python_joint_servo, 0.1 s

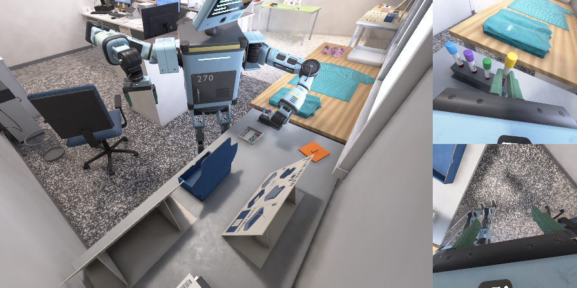R joints 17 116 6 130 116 -81 38, 298 -384 347, 0 0 -100, -1 -100 0, 110. L joints 96 53 -127 107 95 -107 21, 227 412 93, -71 49 -50, 58 82 -2, 12. Torso joints 497. Base. Camera 1165 -195 860, -70 13 -70, 19 98 -1
right.servo_j([0.297, 2.019, 0.096, 2.263, 2.030, -1.420, 0.668])
right.gripper.move(0.110)
left.servo_j([1.673, 0.926, -2.209, 1.862, 1.657, -1.868, 0.362])
left.gripper.move(0.012)
torso.move(0.497)
base.move(0.000, 0.000, 0.000)

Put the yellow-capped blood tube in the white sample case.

right.servo_j([0.286, 2.020, 0.098, 2.261, 2.027, -1.415, 0.667])
left.servo_j([1.747, 0.960, -2.179, 1.909, 1.713, -1.870, 0.206])
left.gripper.move(0.000)
torso.move(0.498)
